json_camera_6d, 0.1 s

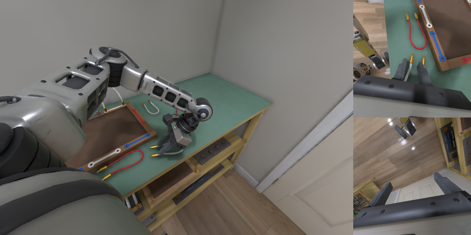R 387 211 131, 0 75 66, -34 -62 70, 110. L -57 112 493, -65 66 37, -23 -64 73, 28. Base. Head 35 41. Camera 1299, 0 -75 -66
{"right": {"position": [0.387, 0.211, 0.131], "rotation": [-0.939, 0.227, -0.258, -0.344, -0.620, 0.705], "gripper": 0.110}, "left": {"position": [-0.057, 0.112, 0.493], "rotation": [-0.723, -0.388, -0.572, -0.233, -0.642, 0.730], "gripper": 0.028}, "base": [0.000, 0.000, 0.000], "head": [0.619, 0.722]}

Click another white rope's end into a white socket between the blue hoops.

{"right": {"position": [0.387, 0.211, 0.131], "rotation": [-0.939, 0.227, -0.258, -0.344, -0.620, 0.705], "gripper": 0.110}, "left": {"position": [-0.070, 0.132, 0.506], "rotation": [-0.723, -0.388, -0.571, -0.232, -0.642, 0.730], "gripper": 0.028}, "base": [0.000, 0.000, 0.000], "head": [0.619, 0.722]}
